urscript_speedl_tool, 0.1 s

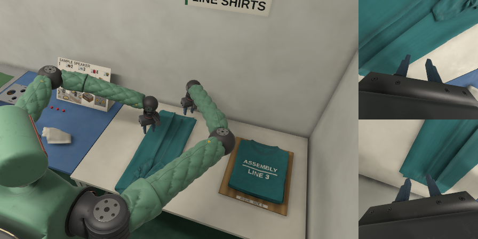R 56 1165 1205, -12 99 5, -90 -9 -42, 39. L -179 1152 1036, -11 99 -1, -90 -10 -42, 40. Base. Camera 2059, 0 72 70, 100 0 0

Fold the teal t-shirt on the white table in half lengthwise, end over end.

speedl(in_tool([-0.003, -0.031, 0.025, 0.09, 0.06, -0.60]), a=5) # right
rq_move(164) # right
speedl(in_tool([-0.158, -0.144, 0.027, 0.10, 0.06, -0.64]), a=5) # left
rq_move(162) # left
set_base([0.000, 0.000, 0.00])
